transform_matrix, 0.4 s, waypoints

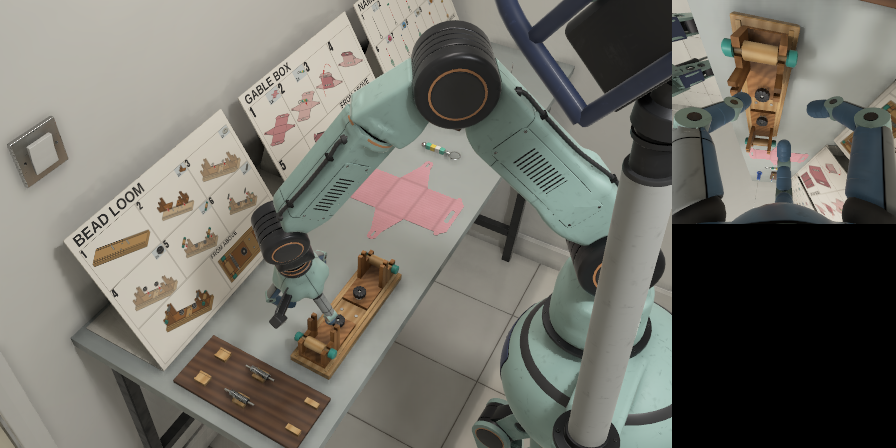R 403 160 106, 1 -31 -95, 94 -33 12, 65, tips 0 -49 147, 32 18 139, -31 18 138. Base. Camera -47 796 1070, 38 -60 -71, -85 -53 0
matrix: 0.349 0.937 0.010 0.403 0.893 -0.329 -0.308 0.160 -0.285 0.117 -0.951 0.106; gripper: 0.065; thumb: 0.000 -0.049 0.147; index: 0.032 0.018 0.139; middle: -0.031 0.018 0.138
base: 0.000 0.000 0.000

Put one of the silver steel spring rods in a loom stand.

matrix: -0.051 0.999 -0.003 0.416 0.984 0.049 -0.169 0.220 -0.169 -0.011 -0.986 0.099; gripper: 0.036; thumb: 0.000 -0.029 0.132; index: 0.021 0.012 0.132; middle: -0.020 0.012 0.132
